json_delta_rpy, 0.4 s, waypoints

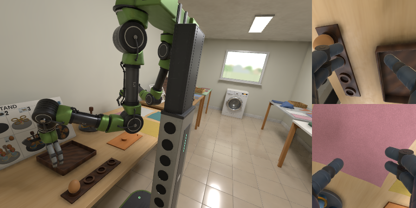R 554 -356 958, 0 0 -100, -86 -51 0, 61, tips 0 -39 145, 12 39 147, -12 38 146. L 268 449 932, -22 -4 -97, 95 -25 -21, 59, tips 0 39 145, 12 -38 147, -12 -37 146. Base. Camera -336 763 1381, 42 -87 -26, -88 -46 11

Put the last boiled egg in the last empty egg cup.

{"right": {"position": {"x": 0.0, "y": -0.3, "z": -0.1}, "grip": 0.49, "thumb": {"thumb_x": 0.0, "thumb_y": -0.3, "thumb_z": 0.0}, "index": {"index_x": 0.0, "index_y": 0.4, "index_z": 0.0}, "middle": {"middle_x": 0.0, "middle_y": 0.4, "middle_z": 0.0}}, "left": {"position": {"x": -113.1, "y": 1.1, "z": -18.9}, "rotation": {"roll": 0.8, "pitch": 2.9, "yaw": 8.7}, "thumb": {"thumb_x": 0.0, "thumb_y": 0.2, "thumb_z": 0.0}, "index": {"index_x": 0.0, "index_y": 0.3, "index_z": 0.0}, "middle": {"middle_x": 0.0, "middle_y": -0.3, "middle_z": 0.0}}, "base": {"forward": -0.1, "left": 0.0, "turn_left": 0.0}}
